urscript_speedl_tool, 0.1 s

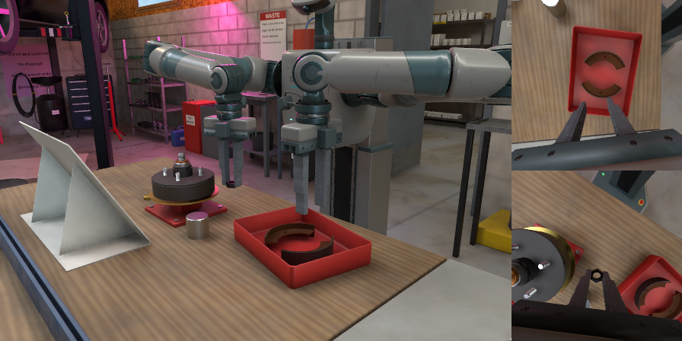R -70 327 1032, 0 100 -1, 88 0 -48, 26. L 105 300 783, 0 100 0, 73 0 68, 47. Camera 437, -1 28 96, 100 2 0

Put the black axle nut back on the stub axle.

speedl(in_tool([-0.018, -0.159, -0.172, 0.06, 0.04, 0.42]), a=5) # right
rq_move(255) # right
speedl(in_tool([0.000, 0.000, 0.000, 0.00, 0.00, 0.00]), a=5) # left
rq_move(161) # left
